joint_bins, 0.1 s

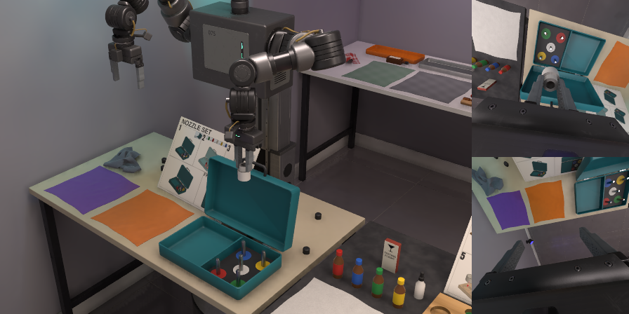R joints 147 -2 -144 95 -29 53 -172, 525 -86 549, 0 0 -100, 0 100 0, 110. L joints 119 48 -122 105 -75 16 -37, 505 379 385, -1 0 -100, -2 -100 0, 27. Torso joints 916. Base. Camera 1686 1350 1230, -67 -57 -47, -64 77 -2

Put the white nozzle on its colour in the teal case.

127 128 127 126 128 129 127 255 127 126 128 125 128 129 127 47 128 128 128 128
